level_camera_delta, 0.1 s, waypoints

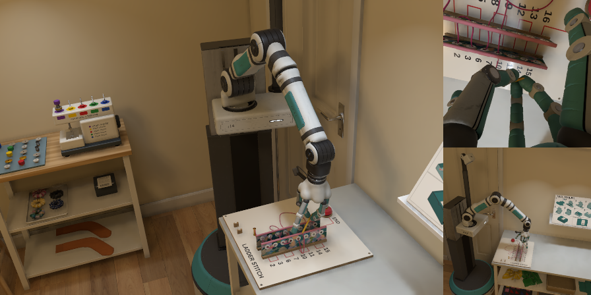R 210 966 1247, -9 99 8, 91 11 -41, 3, tips 0 -9 145, 89 -29 145, 7 8 146, -6 7 145, -91 -30 145. Base. Camera 1095, -4 48 88, 100 9 0

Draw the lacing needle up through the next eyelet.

R457529527487432499497t500506497i500500500m496496497r503496498l501500500 B500500500
